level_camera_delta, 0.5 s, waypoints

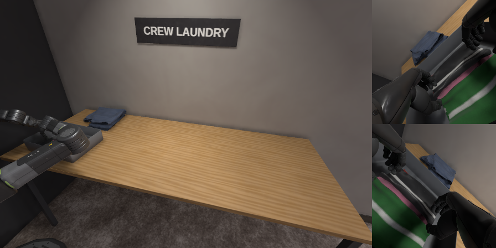R -719 653 899, 1 100 5, 13 -5 99, 36, tips 15 22 124, 21 72 125, 4 72 125, -12 73 122, -28 74 109. L -892 654 950, 2 100 4, -43 5 -90, 35, tips 15 -22 124, 21 -72 125, 4 -72 125, -12 -73 121, -28 -75 109. Base. Camera 733, 1 50 87, 100 -2 0

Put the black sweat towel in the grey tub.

R513459502501500500511t501494500i500505500m500505500r500505500l500505500 L501457505502500499511t500506500i500495500m500495500r500495500l501494500 B500500500
